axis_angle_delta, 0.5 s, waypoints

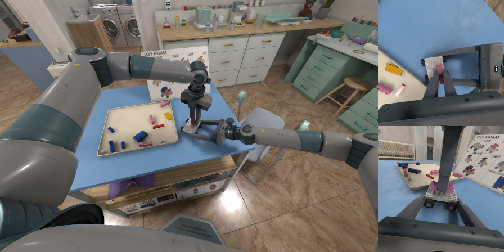R 595 68 821, 25 91 -34, 96 -26 0, 95. L 594 78 872, 0 0 -100, -28 -96 0, 15. Base. Head 12 49. Camera 133 15 1374, 64 13 -75, 20 -98 0

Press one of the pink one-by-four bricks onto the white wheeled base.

right position: 0.0 0.0 -0.1; rotation: -0.79 0.48 0.38 0.6; gripper: 8.5
left position: 0.1 -0.6 -0.2; rotation: -0.53 -0.58 0.62 0.5; gripper: 0.0
base: 0.0 0.0 -0.1
head: -0.6 0.0
